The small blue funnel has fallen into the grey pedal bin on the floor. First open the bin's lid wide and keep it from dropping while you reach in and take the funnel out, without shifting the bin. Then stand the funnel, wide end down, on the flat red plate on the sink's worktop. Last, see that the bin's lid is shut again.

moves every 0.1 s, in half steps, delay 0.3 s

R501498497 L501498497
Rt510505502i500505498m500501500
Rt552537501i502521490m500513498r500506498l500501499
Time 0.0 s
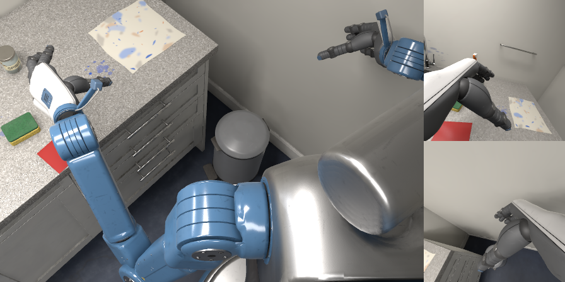C563 R600740448435567536565524573136t521485675i530648677m506649678r482650673l460647646e724719369 L426729416521559578589522460136t521515675i530352677m506351678r482350673l460353646e470793300

Rt581580481i505540476m500532493r498517494l496506496
Rt568614452i507547466m500548483r495541479l491514490
Rt510618434i506533473m501549472r494540477l485526478
Rt472583450m501526482r495532476l487523479
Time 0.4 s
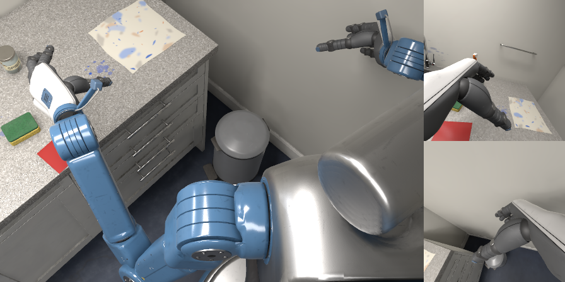C563 R600740448435567536565524573122t578523675i532667669m505666676r482658670l460646646e724719369 L426729416521559578589522460136t521515675i530352677m506351678r482350673l460353646e470793300

Rt475537477i501507492m500514487r498513488l492513487
Rt489509495i501505495m500503498l497505494
Rt496493511i502494505m500460525r501482514l499500499
Rt488483520i504482515m501380521r504420531l504463521
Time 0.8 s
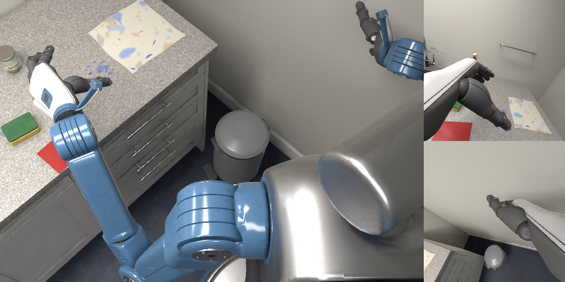C563 R600740448435567536565524573039t586643608i537696647m506712650r475702642l445670627e724719369 L426729416521559578589522460136t521515675i530352677m506351678r482350673l460353646e470793300

Rt477475522i503467522m501352460r509364492l517404509
Rt468476514i502477514m501400418r509379432l523390460
Rt476488505i501485507r507442415l514432429
Rt488497497i500491504l509484447
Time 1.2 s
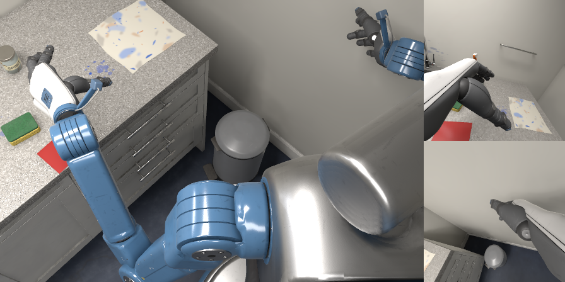C563 R600740448435567536564524573000t570627629i541675664m507588663r479611669l454620650e724719369 L426729416521559578589522460136t521515675i530352677m506351678r482350673l460353646e470793300

Rt499496501m500500490l503502481
Rt501495502m500501493r500501496l501501495
hold
Ri500499500 Li501500500m501500500r500515502l500503502
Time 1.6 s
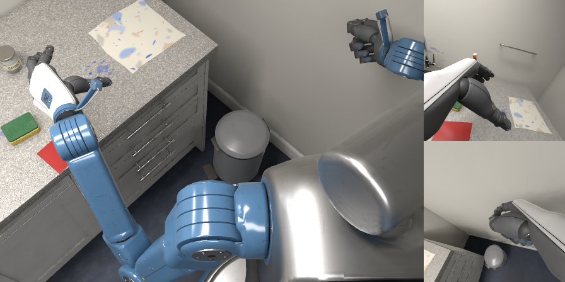C563 R600740448435567536565524573000t547615631i541657672m507556596r486553585l469553579e724719369 L426729416521559578589522460136t521515675i530352677m506351678r482350673l460353646e470793300

Rt499500500 Li503500500m502500500r501559491l502531509
Li503500500m503500500r502583458l509576494
Lr503567425l510584454
Lr502529437l506551436
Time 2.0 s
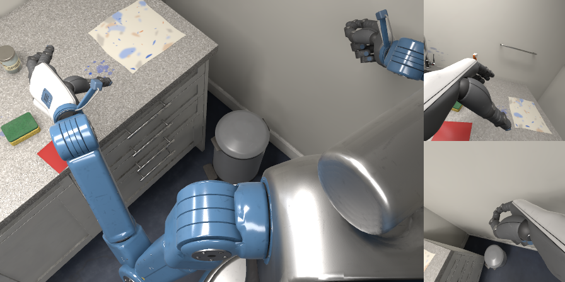C563 R600740448435567536565524573000t547611634i541656673m507557591r486553583l469553577e724719369 L426729416521559578589522460136t521515675i531352677m507351678r482377674l461364651e470793300

Ll501513453
Lr501500493l500499482
Li501502501r501500497l501499493
R495512498498500505500 L504500503498500501500t500496501i501507501m500504500l501499495
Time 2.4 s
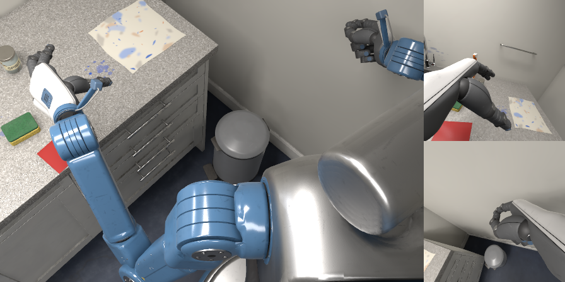C563 R600740448435567536565524573000t547611634i541656673m507557591r486553583l469553577e724719369 L426729416521559578589522460136t521516675i533352677m509351678r485443597l469446593e470793300

R485532496495500513500 L507502510494500501500t500493502i500510501m500507500
R473558495494502523500 L514504520491502500500t500491501i500510500m500510500
R464580495491502531500 L518506527487502500500t500490500i500509499m500510500
R460594495488502535500 L520510532483502502500t500490500i500510500m500510500
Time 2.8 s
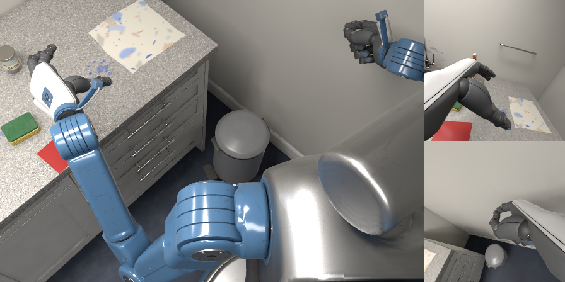C563 R599743448432565535563528572000t547611634i541656673m507557591r486553583l469553577e724721368 L426730417521560577589521460133t521512676i534360678m509355678r486443594l470445585e469793301

R460598495487502537500 L527512536481502503500t500490500i500510500m500510500
R458598496487504537500 L531514536479502503500t500490500i500510500m500511500
R456598497487504537500 L535514534479500503500t500489500i500510500m500511500
R453594499485502537500 L536518532478500506500t500490500i500510500m500511500
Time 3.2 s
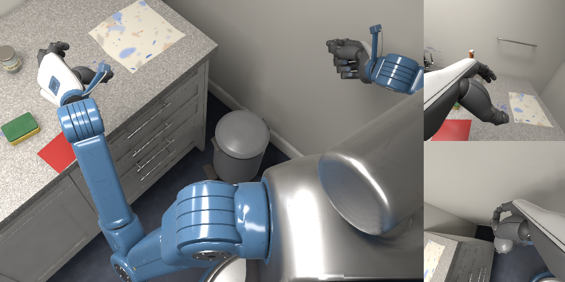C563 R589761447419550531555548568000t547611634i541656673m507557591r486553583l469553577e722734362 L430733424521569570588517456107t522499677i534373678m509369678r486443594l470445584e462790308

R453592503482500536500e472552485 L538522528479500508500t500490500i500510500m500510500
R451590509481500534500e466548494 L541524524480498510500t500490500i500511500m500510500
R450588511481500534500e460548500 L544528521481496511500t500490500i500511500m500510500
R446582513477500531500 L546532517485498514500t500490500i500511500m500511500
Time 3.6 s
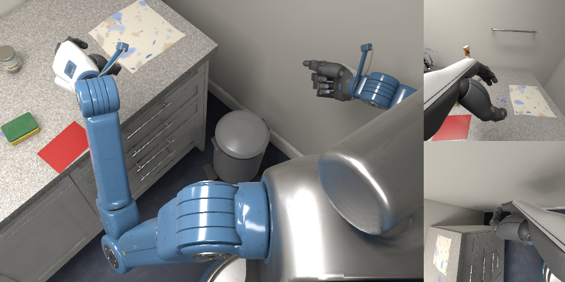C563 R578780448408530527540569561000t547611634i541656673m507557591r486553583l469553577e718746356 L438738430518579558588514455080t522485677i534386678m509383678r486443594l470445584e456787316

R444578518474498528500 L549536514487498515500t500490500i500505500m500511500
R443568526473496527500 L550540511490500516500t500490500i500505500m500505500
R442562531469496524500 L549540509490500516500t500497500m500505500
R439552534467496519500 L549542505493500517500t500496500e504502489
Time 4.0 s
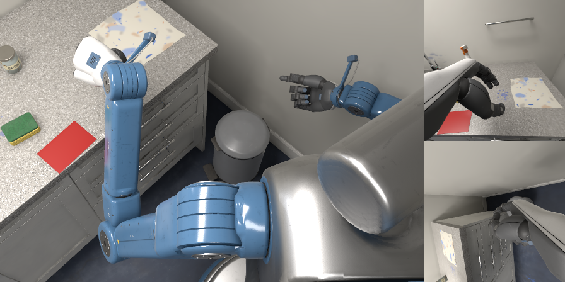C563 R566797451403511522521585548000t547611634i541656673m507557591r486553583l469553577e709755358 L447745434508587549588517455053t522473677i534399678m509397678r486443594l470445584e455786320

R437538540465494515500 L550542502495502518500t500496499i500502499m500503499e504504480
R437520544463494507500 L549544496497504517500t501486497i499507499m500506498r499499497l500499497e508508471
R435506545462494501500 L550544493499504516500t500499500i500500501m500501500r499500500l500499500e511510468
R434488539462498494500 L548544490502506517500i500497501m500498501r500500501l500500501e508510462
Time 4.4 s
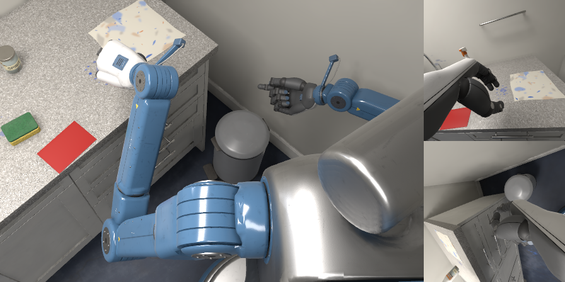C563 R553808458401499517504596527000t547611634i541656673m507557591r486553583l469553577e697755371 L456755436495590544585527455043t522466677i534403678m509402678r486443594l470445584e456786317

R439474534463500487500 L547544488503508516500e505508455
R443464528465504479500 L548544483503508516500e504506449
R446458522468508476500 L548542479505510515500e502502445
R448458512473512473500 L545544473507512514500e497500439
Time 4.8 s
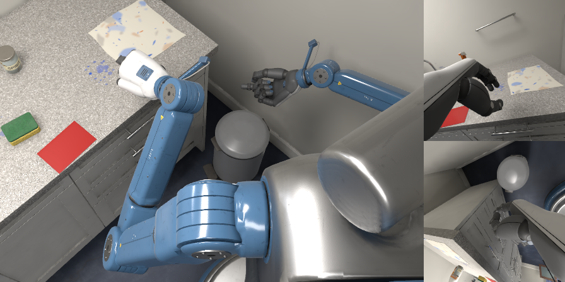C563 R539807466401505514505600500000t547611634i541656673m507557591r486553583l469553577e681752385 L466764434485588545579538452041t522464677i533402678m509402678r486443594l469445584e457788309

R451458504478516473500 L541544471506514513500e491496436
R454460496480520472500 L538544468506514513500e486488431
R457464490484522472500 L537544466506516513500e482482431
R459472484489526472500 L535544463507518510500e474478428
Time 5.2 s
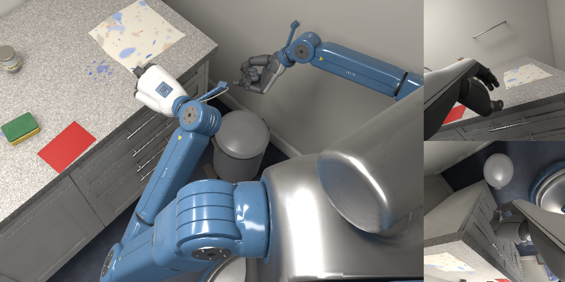C563 R527800470406528521523594476000t547611634i541656673m507557591r486553583l469553577e668741399 L475775429478584550569550448042t522465677i533402678m509402678r486443594l469445585e457788295

R461478479494528474500 L530544461506520508500e467472429
R461486475497530477500 L526542463504520505500e463466434
R464494471500532478500 L524542462504522503500e459458440
R467504469504534480500 L521544465504522503500e456454446
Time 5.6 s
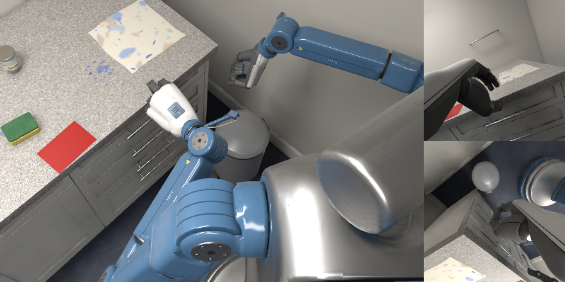C563 R520796468417546533534587464000t547611634i541656673m507557591r486553583l469553577e656731407 L481783423477580556559557443042t522465677i533402678m509402678r486443594l469445585e452784280

R469512468509534482500 L515546468503522501500e453454454
R473520467513534485500 L511544472499522498500
R475528463516534488500 L508544476499522498500
R482536460521532492500 L505542482499522498500
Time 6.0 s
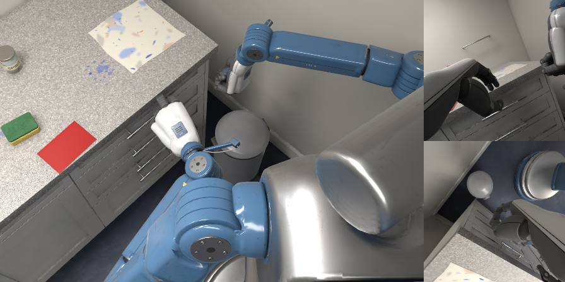C563 R514797463435555552537583458000t547611634i541656673m507557591r486553583l469553577e643729410 L486793416484578561548560436042t522465677i533402678m509402678r486443594l469445585e443774267

R488540457525530497500 L504544485498522496500e451454491
R494544452527528500500 L501540488496518495500e455460500
R501544444529524504500 L500536491496516495500e465468502
R508538445525520506500 L499526494498512496500e475476503
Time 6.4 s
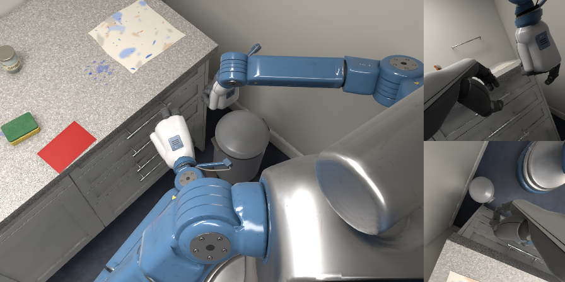C563 R510805457453550573533586462000t547611634i541656673m507557591r486553583l469553577e632734408 L487803412495579562538558428042t522465677i533402678m509402678r486443594l469445585e434765262

R512528452521514506500 L499520494499508498500
R509516469513506505500 L500510496499506498500
R505508484
hold
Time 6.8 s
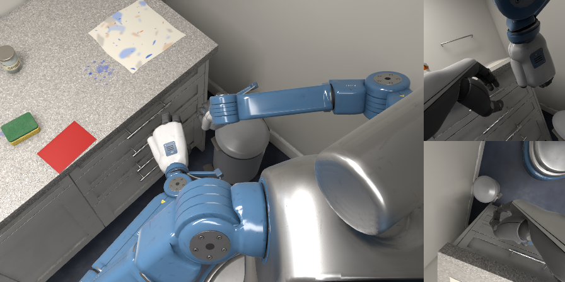C563 R511812448464534587525593474000t547611634i541656673m507557591r486553583l469553577e628744403 L487809411503580560533556424042t522465677i533402678m509402678r486443594l469445585e429760262

L502498499
hold
hold
R504496498
R505496497 L505496497
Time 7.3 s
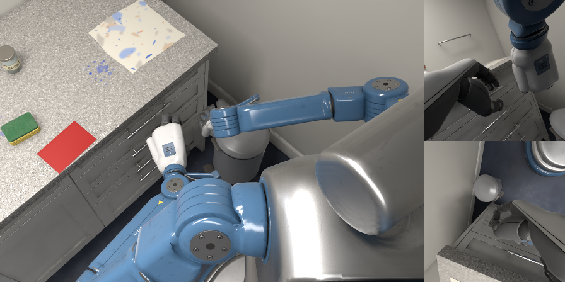C563 R512813446464532588524594476000t547611634i541656673m507557591r486553583l469553577e629745402 L487810411504580560532556423042t522465677i533402678m509402678r486443594l469445585e428759262

R505496497
hold
hold
hold
R501500497 L501500497
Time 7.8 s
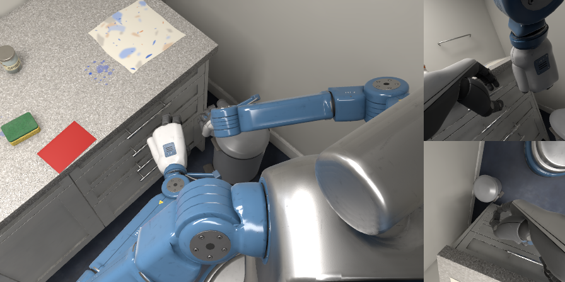C563 R512812446464532588524594476000t547611634i541656673m507557591r486553583l469553577e629745402 L488810411504580560532556423042t522465677i533402678m509402678r486443594l469445585e428759262

R501508497e496508502 L501508497e499512503
R502518499e496520502 L501518497e497524504
R502528499e496532502 L502528499e498534505
R502536499e497538499 L502536499e500540504
R502546499e496544497 L502546499e504546503
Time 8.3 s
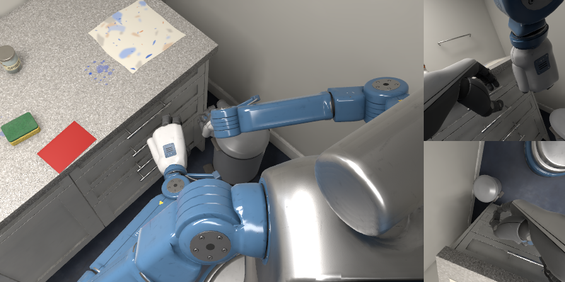C563 R512815445464532588524594476000t547611634i541656673m507557591r486553583l469553577e629747402 L488812411504580560532556423042t522465677i533402678m509402678r486443594l469445585e428761261

R502550499e496548495 L501550497e504548500
R501546497e496546497 L501548497e503548501
R503542496e497544499 L503542496e500546504
R503540496e497544499 L504540498e498544505
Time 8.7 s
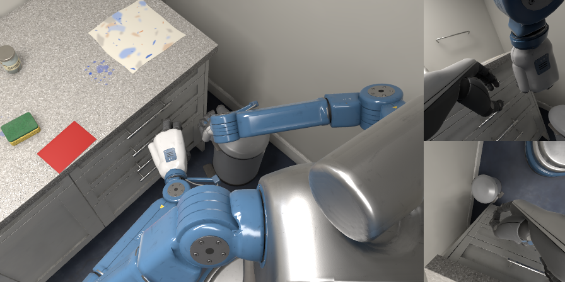C563 R512825446464532588524594476000t547611634i541656673m507557591r486553583l469553577e629756402 L488822411504580560532556423042t522465677i533402678m509402678r486443594l469445585e429770261

R502540499e497542499 L502540499e500544504
R501542497e496544500 L502542499e500544504
R501542497e497544499 L501542497e499544503
R501540497e497544499 L501538497e499544503
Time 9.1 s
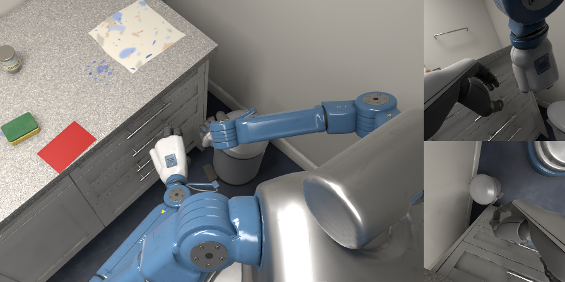C563 R512834446464532588524594476000t547611634i541656673m507557591r486553583l469553577e629766401 L488832411504580560532556423042t522465677i533402678m509402678r486443594l469445585e429780261

R502538499e497542499 L501538497e499544503
R502540499e497542499 L502540499e500544504
R502538499e497542499 L502540499e498544505
R501538497e497542499 L502538499e498544505
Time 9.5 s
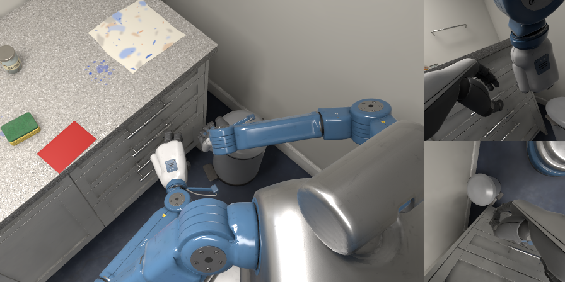C563 R512843446464532588524594476000t547611634i541656673m507557591r486553583l469553577e629775401 L488841411504580560532556423042t522465677i533402678m509402678r486443594l469445585e429789261

R501538497e498542501 L501538497e498544505
R502542499e497544499 L501542497e500546504
R502542499e497546499 L502544499e500546504
R502542499e497544499 L502544499e500546504
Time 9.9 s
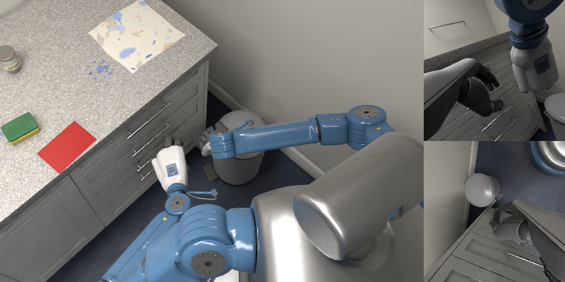C563 R512852446464532588524594476000t547611634i541656673m507557591r486553583l469553577e629784402 L488850411504580560532556423042t522465677i533402678m509402678r486443594l469445585e429798261

R502540499e497544499 L502540499e500544504
R502540499e497542499 L501538497e499542503
R503536496e498540501 L501534497e497542504
R501530497e499538503 L501530497e492540506
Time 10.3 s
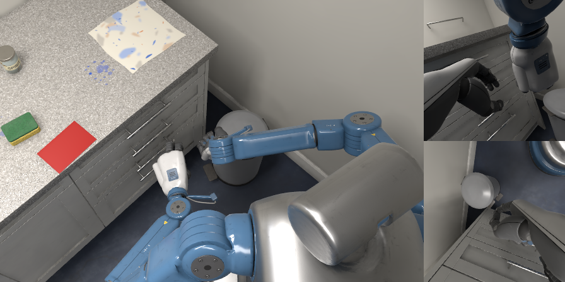C563 R512862446464532588524594476000t547611634i541656673m507557591r486553583l469553577e629793401 L488859411504580560532556423042t522465677i533402678m509402678r486443594l469445585e429807261

R502520499e499530503 L502520499e493530508
R503508501 L502508499
L502500499
hold
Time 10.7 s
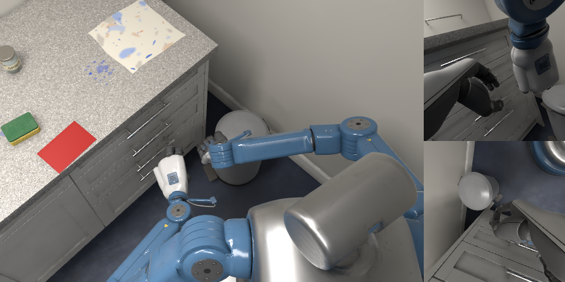C563 R512869445464532588524594476000t547611634i541656673m507557591r486553583l469553577e629801402 L488866411504580560532556423042t522465677i533402678m509402678r486443594l469445585e428815262

R501500497
hold
hold
R502502499 L502502499
R502508499e497512499 L502508499e500512504
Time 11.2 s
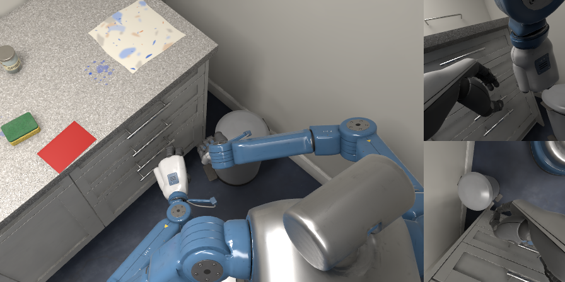C563 R512869445464532588524594476000t547611634i541656673m507557591r486553583l469553577e629801402 L488866411504580560532556423042t522465677i533402678m509402678r486443594l469445585e428815262

R502518499e496522500 L501518497e499524503
R501530497e496532502 L501530497e497534504
R500538500e497540499 L502538499e499542503
R500546500e496548497 L502546499e504548503
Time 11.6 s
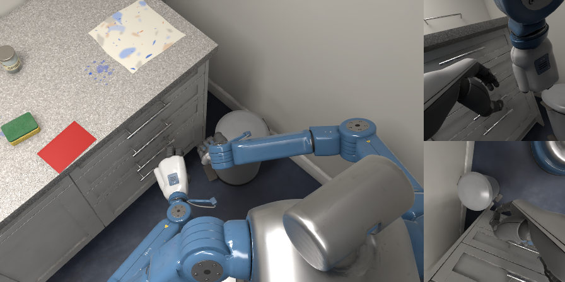C563 R512871446464532588524594476000t547611634i541656673m507557591r486553583l469553577e629804402 L488869411504580560532556423042t522465677i533402678m509402678r486443594l469445585e428818262

R502552499e496550495 L500554500e506550499
R501548497e496546497 L499548498e504546500
R501542497e497544499 L501540497e501544502
R501542497e497544499 L504540498e499544503
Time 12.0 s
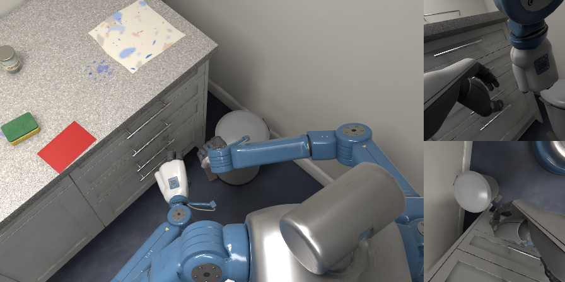C563 R512881446464532588524594476000t547611634i541656673m507557591r486553583l469553577e629813402 L488879411504580560532556423042t522465677i533402678m509402678r486443594l469445585e429827261

R502540499e497544499 L502542499e500544504
R502540499e497542499 L502540499e500544504
R502540499e497544499 L501540497e499544503
R501540497e498544501 L502540499e499544503
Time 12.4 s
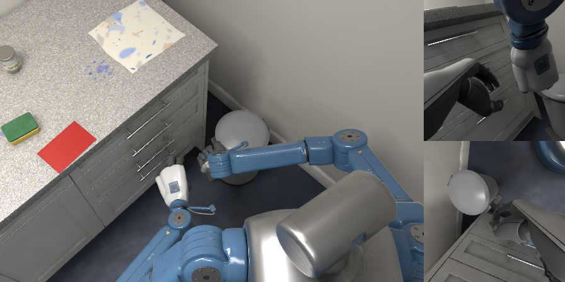C563 R512891446464532588524594476000t547611634i541656673m507557591r486553583l469553577e629822401 L488888411504580560532556423042t522465677i533402678m509402678r486443594l469445585e429836261

R501540497e497544499 L500540500e499544503
R502540499e497544499 L500540500e499544503
R502542499e497544499 L501542497e499544503
R502542499e497544499 L501542497e499544503
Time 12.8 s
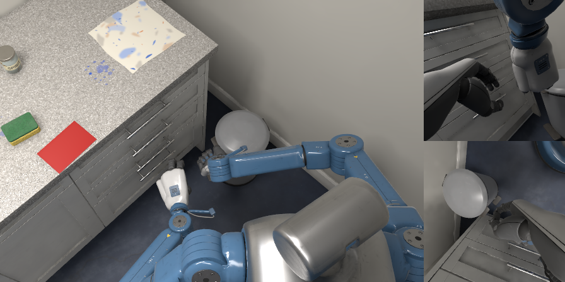C563 R512900446464532588524594476000t547611634i541656673m507557591r486553583l469553577e629831401 L488897411504580560532556423042t522465677i533402678m509402678r486443594l469445585e429846261

R502540499e497544499 L502540499e499544503
R502538499e497542499 L502538499e500544504
R500538500e497542499 L502540499e499544503
R499540498e497544499 L502540499e499544503
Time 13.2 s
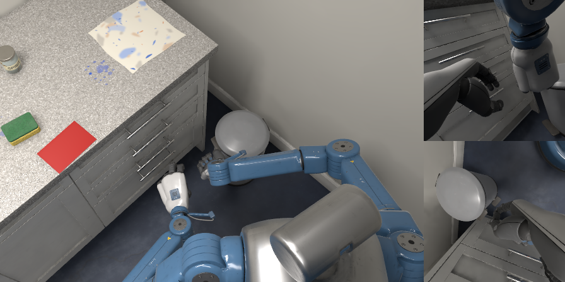C563 R512909446464532588524594476000t547611634i541656673m507557591r486553583l469553577e629841401 L488907411504580560532556423042t522465677i533402678m509402678r486443594l469445585e429855261

R501542497e497544499 L500542500e501544502
R502538499e497542499 L500538500e499542503
R502534499e498540501 L501536497e497540504
R502530499e499538503 L501528497e494538505
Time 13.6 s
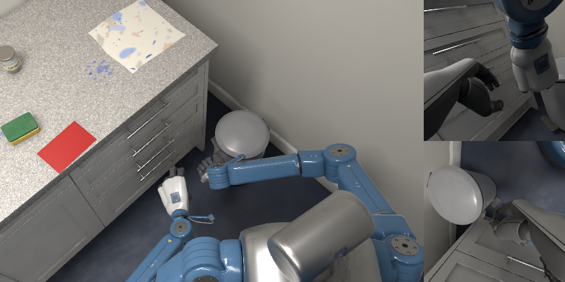C563 R512918445464532588524594476000t547611634i541656673m507557591r486553583l469553577e629850401 L488916411504580560532556423042t522465677i533402678m509402678r486443594l469445585e429864261

R502522499e499530503 L502520499e494532505
R500510500 L500510500e495518504
Le499504503
hold
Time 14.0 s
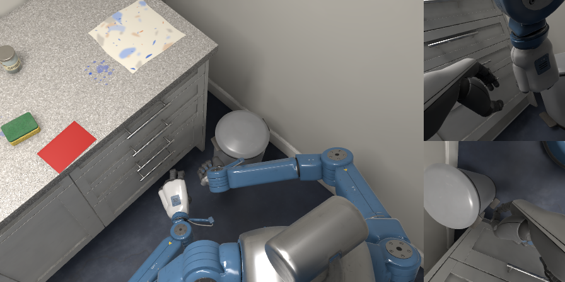C563 R512925445464532588524594476000t547611634i541656673m507557591r486553583l469553577e629858402 L488922411504580560532556423042t522465677i533402678m509402678r486443594l469445585e428872262

hold
hold
hold
R502498517
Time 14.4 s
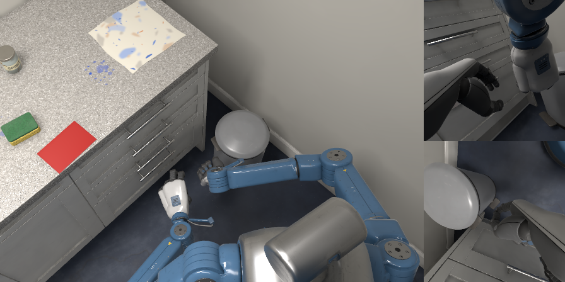C563 R512925445464532588524594476000t547611634i541656673m507557591r486553583l469553577e629858402 L488923411504580560532556423042t522465677i533402678m509402678r486443594l469445585e428872262

R502498535
R500498545
R499498543
R500498545
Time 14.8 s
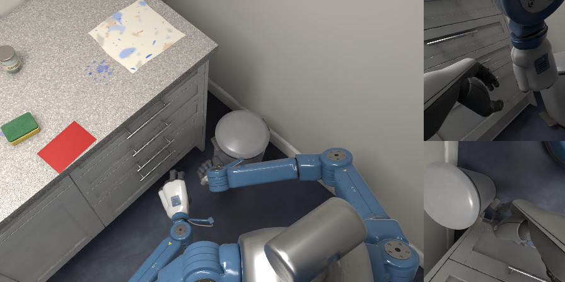C563 R512926449464532588524594476000t547611634i541656673m507557591r486553583l469553577e629857402 L488923411504580560532556423042t522465677i533402678m509402678r486443594l469445585e428872262

R500498545501500502500
R501498544
R502492539
R502480526
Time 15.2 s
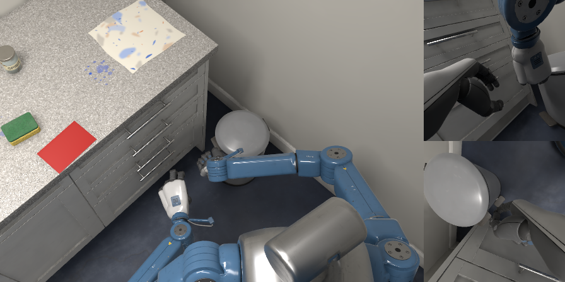C563 R512926459465531588524594476000t547611634i541656673m507557591r486553583l469553577e628856403 L488923411504580560532556423042t522465677i533402678m509402678r486443594l469445585e428872262

R499466512497500499500
R502450508494504496500
R502434513491506495500
R504422518488508495500e480454523
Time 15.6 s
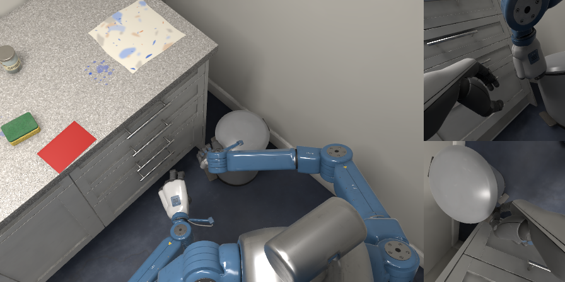C563 R512923465464532588524594476000t547611634i541656672m507557591r486553583l469553577e628853405 L488923411504580560532556423042t522465677i533402678m509402678r486443594l469445585e428872262

R509414522488512493500
R516406528485514492500
R522402531483514493500
R531400536481512494500i500498501
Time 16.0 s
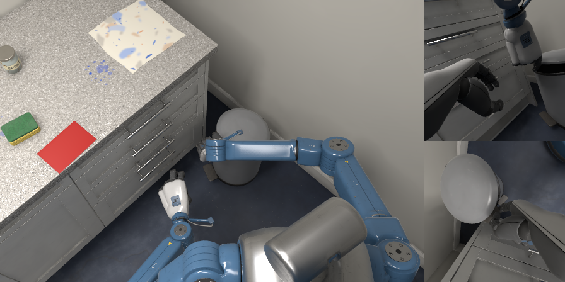C563 R513908468471540587526591467000t547611634i541657672m507557591r486553583l469553577e626844409 L488923411504580560532556423042t522465677i533402678m509402678r486443594l469445585e428872262

R538404537481512494500
R547410541483514493500i500498500
R552416543483514493500i501498500 L503498501
R560424546481512494500 L513502514500506496500
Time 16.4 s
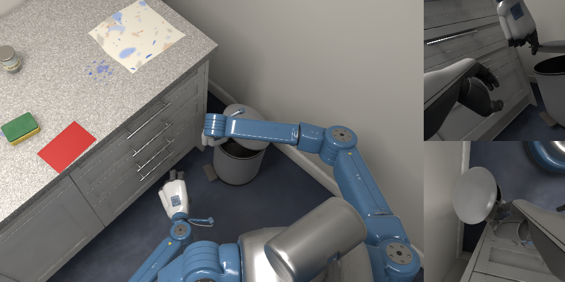C563 R520889475480553583527584453000t547611634i540656673m507557591r486553583l469553577e625833414 L488923411504580560532556423042t522465677i533402678m509402678r486443594l469445585e428872262

R567430545482512495500i501500500 L525506528500514491500
R571440545484512495500 L538510546497522486500
R569448544485512496500 L551512558497530479500e467496578
R565458542487510497500e516450510 L560512568494532478500e465496597
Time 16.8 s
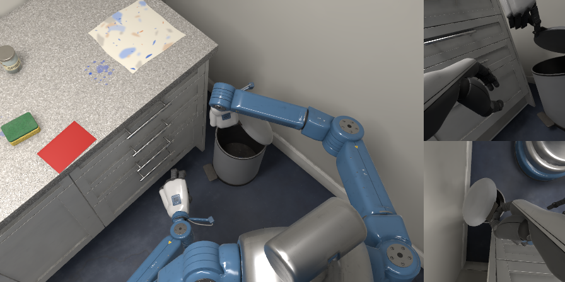C563 R532874483489564576525576440000t547611634i541655672m507557591r486553583l469553577e628823417 L491924414509580560530555422042t522465677i533402678m509402678r486443594l469445585e427873265

R561468537489508496500i501500500e518448509 L566508570490532480500e480506599
R550474529492506497500i501501500 L565500568488530486500e488510602
R537482520493504499500 L563494565487524491500e489506605
R526488512496504500500 L559490562484520495500e492500611
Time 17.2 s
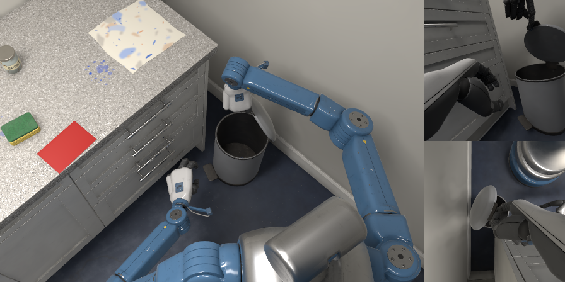C563 R546866492496572570522569431000t547611634i541655672m507557591r486553583l469553577e632813419 L504928427532580551519547414042t522465677i533402678m509402678r486443594l469445585e422874283

R516492505 L556486559482516500500e500500609
L551486558479512503500e510504607
L554482560478508506500e528516607
Ri499500500 L561476570472504511500e559538616
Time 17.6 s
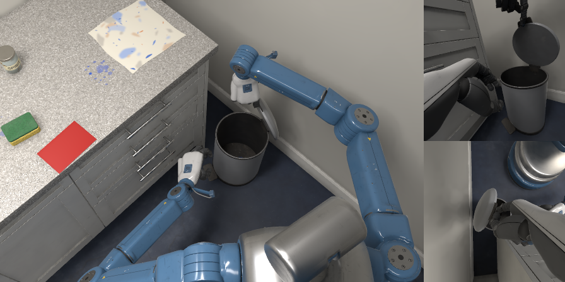C563 R551864495497575567521566427000t547611634i541656672m507557591r486553583l469553577e634811419 L517927440542583536508536407042t522465677i533402678m509402678r486443594l469445585e422875305

R502498499 L571468577468500516500e592552629
L570464575468496520500e603540641
L565464568471492523500
Ri501500500 L558464563475486526500
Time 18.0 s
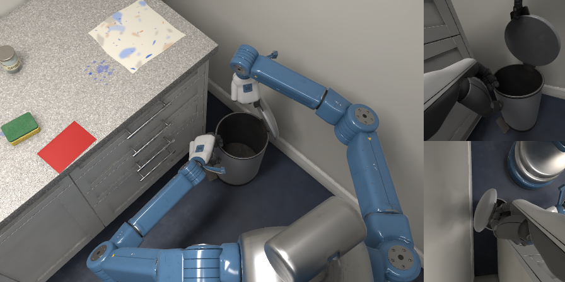C563 R551864495498574567521566428000t547611634i541656672m507557591r486553583l469553577e634811419 L530924453537591517503517402042t522465677i533402678m509402678r486443594l469445585e433882328

L551466555481484525500
L538472541486486522500
L524480526492490515500
L512488512497494508500
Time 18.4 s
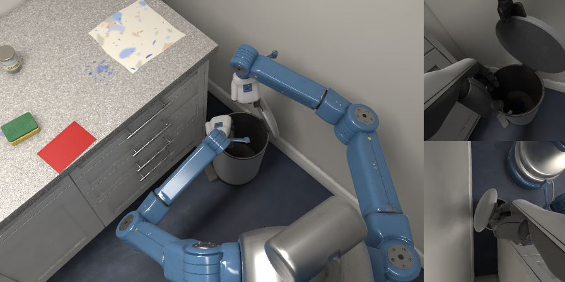C563 R551864495498574567521566427000t547611634i541656672m507557591r486553583l469553577e634811419 L541918466521598501510499400042t522465677i533402678m509402678r486443594l469445585e454884356

hold
L500498500
hold
hold
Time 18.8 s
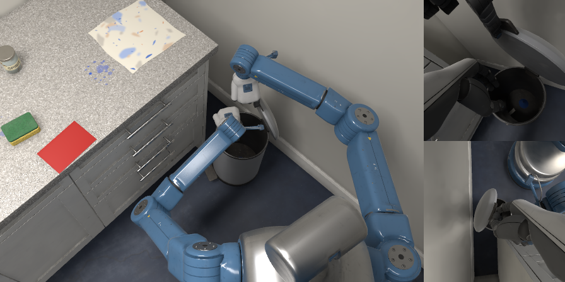C563 R551864495498574567521566428000t547611634i541656672m507557591r486553583l469553577e634811419 L544915469514599498515496401042t522465677i533402678m509402678r486443594l469445585e461883364

hold
L499500498
L497500499
hold
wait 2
